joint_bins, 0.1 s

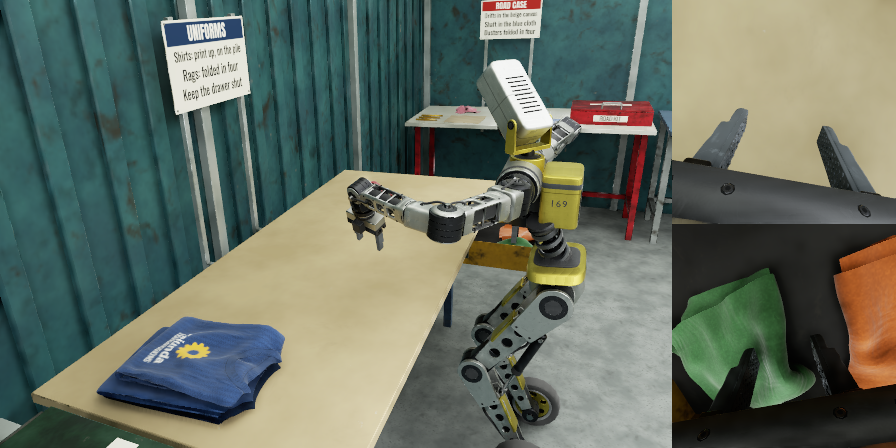R joints 63 115 -124 118 85 -33 -4, 100 -446 693, -1 18 -98, 0 -98 -18, 52. L joints 96 69 -90 95 113 -81 -84, 453 297 950, 5 -41 -91, -93 30 -19, 70. Torso joints 349. Base. Camera -102 1711 1620, 40 -84 -37, -91 -41 -5

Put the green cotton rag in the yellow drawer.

126 133 133 132 127 125 128 121 128 128 128 128 128 128 128 162 128 128 128 128
